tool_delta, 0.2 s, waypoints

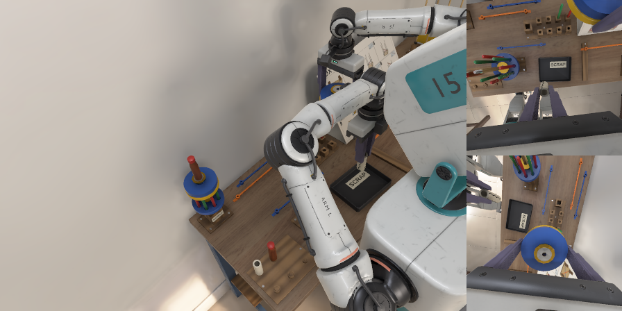R 203 770 855, 0 100 0, -66 0 75, 109. L 238 813 648, -1 100 0, 73 1 68, 24. Base. Camera 1806, -13 75 65, 99 17 0

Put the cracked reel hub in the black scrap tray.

R500501500500500499490 L500501598499500500476 B500500500
